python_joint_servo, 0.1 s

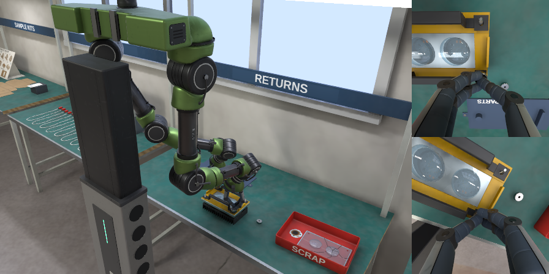R joints 9 -11 93 29 -105 51, 352 -214 882, 5 -3 -100, 52 -85 6, 0, tips 0 -4 144, 12 3 145, -12 9 147. L joints -43 20 55 -30 -100 -51, 440 -46 881, 0 -2 -100, 9 100 -2, 0, tips 0 3 144, 12 -5 146, -12 -3 145. Torso joints 823. Base. Camera -677 -916 1862, 68 58 -45, 65 -76 0
right.servo_j([0.154, -0.184, 1.626, 0.509, -1.841, 0.895])
right.gripper.move(0.000)
right.move_thumb(0.000, -0.004, 0.144)
right.move_index(0.012, 0.003, 0.145)
right.move_middle(-0.012, 0.009, 0.147)
left.servo_j([-0.753, 0.353, 0.966, -0.528, -1.751, -0.891])
left.gripper.move(0.000)
left.move_thumb(0.000, 0.003, 0.144)
left.move_index(0.012, -0.005, 0.146)
left.move_middle(-0.012, -0.003, 0.145)
torso.move(0.823)
base.move(0.000, 0.000, 0.000)

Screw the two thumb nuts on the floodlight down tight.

right.servo_j([0.239, -0.278, 1.660, 0.700, -1.482, 1.378])
right.move_thumb(0.000, -0.002, 0.143)
right.move_index(0.012, 0.002, 0.145)
right.move_middle(-0.012, 0.000, 0.145)
left.servo_j([-0.789, 0.215, 1.128, -0.709, -1.399, -1.427])
left.move_thumb(0.000, -0.001, 0.143)
left.move_index(0.012, 0.000, 0.145)
left.move_middle(-0.012, -0.002, 0.145)
torso.move(0.820)
